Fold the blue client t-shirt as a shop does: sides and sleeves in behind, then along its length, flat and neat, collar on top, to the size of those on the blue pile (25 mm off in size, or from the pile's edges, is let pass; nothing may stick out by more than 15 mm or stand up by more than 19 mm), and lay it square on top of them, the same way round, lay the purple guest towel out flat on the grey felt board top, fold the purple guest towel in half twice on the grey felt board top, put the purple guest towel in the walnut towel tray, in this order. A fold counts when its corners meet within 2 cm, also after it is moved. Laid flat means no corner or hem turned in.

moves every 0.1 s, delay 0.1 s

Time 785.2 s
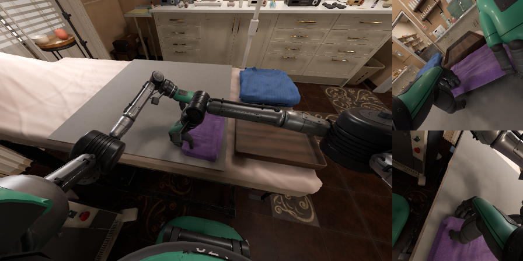C551 R486611323520597490412522543043t515517624i521575625m504576625r487577622l473579610e575552286 L495612365528596496405528513042t515481624i521424626m504424625r487423622l472421609e434576295 E510542

Ri501501500 Lt501502501
hold
Rt500502500i500499500m500498500r500498500l500499500 L500504499500500499500t501500500i500501500r500503500l500502500
Rt500505500i500498500m500499500r500494500l500494500 L501504499t500495499i500503499m500502499r500506500l500506500
R502503499499500499500t501511499i500495500m500498500 L502504499t501490498i500505499m500503499l500506500
R503503498t501517497i500492499m500496499r500496500l500495500 L503503500499500499500t501485497i500508499m500504499r500504500
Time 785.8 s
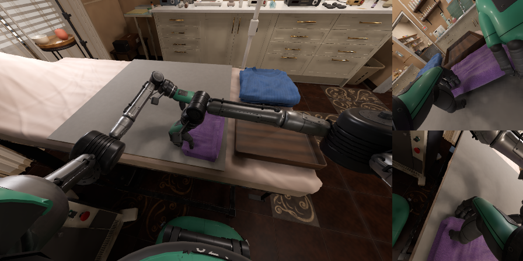C551 R486611323520598490412522543042t515518624i521575625m504575625r487574622l473576610e575552286 L495611365529596496405529513041t515480624i521425625m504424625r487426622l472424609e434577295 E510542

R503503498499500498500t502520495i500490498m500494498r500497500l500497500 L502502500t501488497i500507499m500504499l500502500
R502502499t501517496i500491499m500494499r500496500l500496500 L502500500500500499500t501489498i500508499m500505500r500503500l500502500
R501501500t501514496i500494499m500495499r500496500l500496500 L501501499500500498500t501490498i500509499m500505500r500503500l500503500
R501501500t501511497i500495499m500496500r500496500l500496500 L501501500t500492498m500505500r500503500l500504500
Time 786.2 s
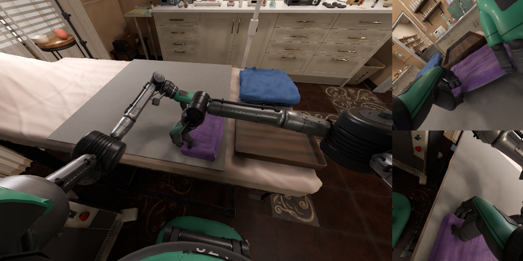C551 R487612322522597489413524542020t516532622i521565624m504569624r487569622l472571610e575552286 L496612365530595496405530513020t516465621i521431624m504429624r487431622l472428609e435577295 E510542

R502501499500500499500i500495499m500496500r500496500l500496500 L501501500t500493498i500508498m500505499r500504500l500505500
Rt501508498 L502501500500500499500t500495499i500507498m500505499r500504500l500504500
R503502499499500499500t501509498i499495499m500496500r500497500l500498500 L502502500500500498500t500495499i499507498l500503500
R503502499499500499500t501509498i499494499r500497500l500498500 L502502500499500498500t500494498i499507498m500504499r500503500l500502500
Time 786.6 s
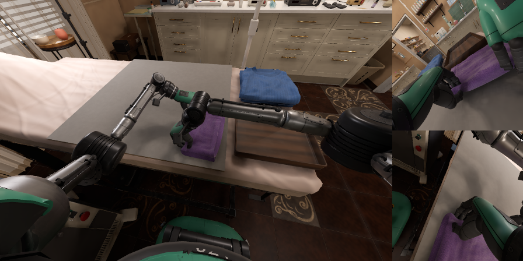C551 R487611322523597489413525542013t516536621i521563624m504565624r487565622l472566610e576552286 L497612365532595496406532513011t517461621i521435624m504433624r487435622l472434609e435577295 E510542

R503502499499500499500t501509497i500493499m500496499r500496500 L502501500499500498500t500493498i500507499m500504500l500502500
R503502499499500498500t501510497i500492499m500495499l500497500 L502501500t500492497m500505499
R503503499t501509497r501496499 L502502500500500499500t500491497i500507498r500502500l500501500
Rt501508498i500494499 L502502500500500499500t500492497l500502500
